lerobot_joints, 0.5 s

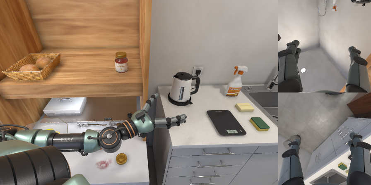R joints 58 0 58 0 -116 -90, 657 -237 262, 0 0 -100, 0 100 0, 126, tips 0 -75 146, 12 74 147, -12 74 147. L joints -31 64 139 -62 -30 19, 497 271 394, 96 -26 14, 25 97 3, 126, tips 0 75 145, 12 -74 147, -12 -74 147. Torso joints 886. Camera 118 61 763, 59 55 -59, 68 -73 0
{"right_j1.pos": 57.6, "right_j2.pos": 0.0, "right_j3.pos": 58.1, "right_j4.pos": -0.1, "right_j5.pos": -115.7, "right_j6.pos": -90.0, "right_grip.pos": 100, "right_thumb_x.pos": 0.0, "right_thumb_y.pos": -74.9, "right_thumb_z.pos": 145.6, "right_index_x.pos": 11.5, "right_index_y.pos": 73.6, "right_index_z.pos": 146.7, "right_middle_x.pos": -11.5, "right_middle_y.pos": 73.6, "right_middle_z.pos": 146.7, "left_j1.pos": -30.9, "left_j2.pos": 63.9, "left_j3.pos": 138.9, "left_j4.pos": -61.8, "left_j5.pos": -29.8, "left_j6.pos": 19.1, "left_grip.pos": 100, "left_thumb_x.pos": 0.0, "left_thumb_y.pos": 75.1, "left_thumb_z.pos": 145.4, "left_index_x.pos": 11.5, "left_index_y.pos": -74.1, "left_index_z.pos": 146.5, "left_middle_x.pos": -11.5, "left_middle_y.pos": -74.0, "left_middle_z.pos": 146.6, "t1.pos": 885.6}

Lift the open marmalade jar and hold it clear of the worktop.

{"right_j1.pos": 57.7, "right_j2.pos": 0.0, "right_j3.pos": 57.9, "right_j4.pos": -0.1, "right_j5.pos": -115.6, "right_j6.pos": -90.0, "right_grip.pos": 100, "right_thumb_x.pos": 0.0, "right_thumb_y.pos": -74.9, "right_thumb_z.pos": 145.6, "right_index_x.pos": 11.5, "right_index_y.pos": 73.6, "right_index_z.pos": 146.8, "right_middle_x.pos": -11.5, "right_middle_y.pos": 73.6, "right_middle_z.pos": 146.8, "left_j1.pos": -36.3, "left_j2.pos": 48.9, "left_j3.pos": 138.9, "left_j4.pos": -64.1, "left_j5.pos": -27.6, "left_j6.pos": 8.1, "left_grip.pos": 100, "left_thumb_x.pos": 0.0, "left_thumb_y.pos": 75.2, "left_thumb_z.pos": 145.4, "left_index_x.pos": 11.5, "left_index_y.pos": -74.1, "left_index_z.pos": 146.5, "left_middle_x.pos": -11.5, "left_middle_y.pos": -74.1, "left_middle_z.pos": 146.5, "t1.pos": 885.6}
